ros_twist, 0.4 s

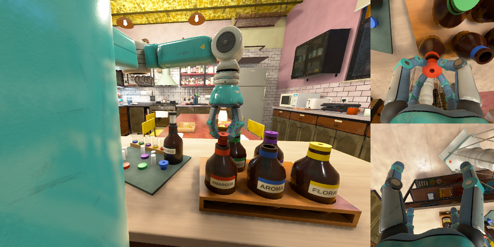R 306 -297 304, 0 0 -100, 0 100 0, 126, tips 0 -73 123, 72 0 123, 0 72 123, -72 0 123. L 382 306 200, 0 -1 -100, 100 0 0, 31, tips 0 22 122, 22 0 121, 0 -23 122, -23 0 122. Base. Head 59 12. Camera 125 80 296, 51 84 -20, 86 -52 0

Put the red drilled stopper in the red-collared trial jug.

right_twist: {linear: {x: 0.000, y: 0.000, z: 0.000}, angular: {x: 0.00, y: 0.00, z: 0.00}}
right_gripper: {position: 0.126}
right_thumb: {thumb_x: 0.000, thumb_y: 0.000, thumb_z: 0.000}
right_index: {index_x: 0.000, index_y: 0.000, index_z: 0.000}
right_middle: {middle_x: 0.000, middle_y: 0.000, middle_z: 0.000}
right_ring: {ring_x: 0.000, ring_y: 0.000, ring_z: 0.000}
left_twist: {linear: {x: -0.001, y: 0.000, z: -0.035}, angular: {x: 0.00, y: 0.00, z: 0.00}}
left_gripper: {position: 0.016}
left_thumb: {thumb_x: 0.000, thumb_y: 0.000, thumb_z: 0.000}
left_index: {index_x: 0.000, index_y: 0.000, index_z: 0.000}
left_middle: {middle_x: 0.000, middle_y: 0.000, middle_z: 0.000}
left_ring: {ring_x: 0.000, ring_y: 0.000, ring_z: 0.000}
cmd_vel: {linear: {x: 0.000, y: 0.000}, angular: {z: 0.000}}
head: {pan: 0.00, tilt: 0.00}
